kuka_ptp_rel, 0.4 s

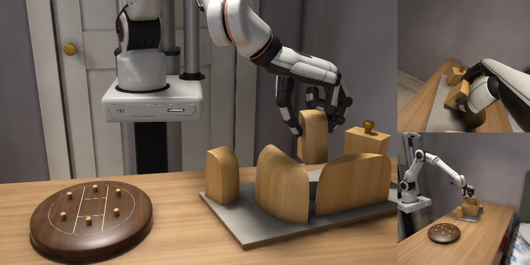R joints -23 31 94 42 68 -125, 536 407 152, -8 20 -98, -8 97 21, 43, tips 21 33 176, 33 97 178, 9 98 178, -14 60 80, -31 60 73. Torso joints 514. Camera 1398 149 449, -94 2 -34, 2 100 -1

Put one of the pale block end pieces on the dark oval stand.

PTP_REL {A1 1.14, A2 -11.10, A3 9.70, A4 6.04, A5 -11.74, A6 13.03}
GRIP(28.3)
